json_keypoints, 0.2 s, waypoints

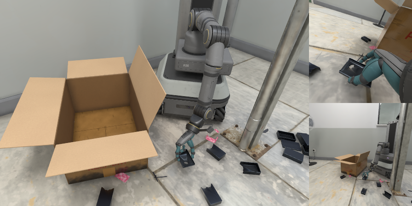R 554 -9 74, 44 20 -87, 42 -91 1, 36, tips 15 5 104, 13 70 105, 5 38 53. Camera 1143 -77 784, -80 -10 -59, -15 99 3
{"arm": {"points": [500.7, -32.0, 178.6, 542.1, 16.8, 73.3, 565.9, -33.9, 74.0], "thumb": [15.4, 5.1, 104.4], "index": [12.6, 69.5, 105.2], "middle": [5.3, 37.9, 52.8]}}

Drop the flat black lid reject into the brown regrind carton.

{"arm": {"points": [505.8, -30.7, 194.0, 549.9, 9.6, 87.9, 568.6, -27.2, 89.7], "thumb": [15.9, 15.5, 103.8], "index": [13.2, 59.3, 104.6], "middle": [5.3, 38.0, 52.7]}}
